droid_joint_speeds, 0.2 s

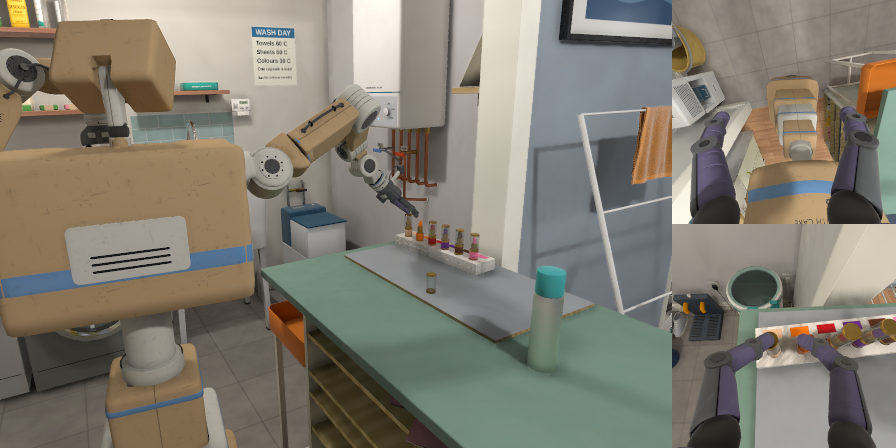R joints -25 123 -14 90 -53 -16 -79, 296 -783 127, 7 -72 -69, -100 -7 -3, 26, tips 0 -20 144, 0 23 147. L joints 144 -13 -128 63 -74 67 -113, 403 73 284, 0 0 -100, 0 -100 0, 126, tips 0 75 146, 0 -74 147. Torso joints 479. Base. Camera -961 -63 501, 90 -34 -27, -36 -93 -2

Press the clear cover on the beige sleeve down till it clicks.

[0.01, 0.02, 0.01, 0.00, -0.02, 0.02, 0.00, 0.72, 0.000, -0.012, 0.004, 0.000, 0.000, 0.000, 0.00, 0.00, -0.01, -0.01, 0.00, 0.01, 0.00, 0.00, 0.000, 0.000, 0.000, 0.000, 0.000, 0.000, -0.001, 0.000, 0.000, 0.00]
